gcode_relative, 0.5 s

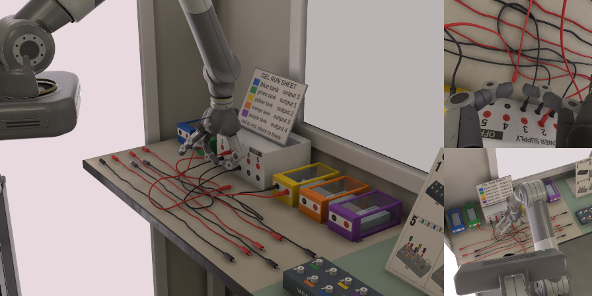R 525 223 863, -3 3 -100, -64 76 4, 14, tips 0 -20 158, 30 124 157, 0 17 160, -30 124 158. Base. Camera 293 -1493 1590, 13 92 -36, 99 -14 -1

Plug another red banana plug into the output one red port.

G91 G1 X10.0 Y5.1 Z-16.4 A0.0 B0.0 C2.6 S14.3
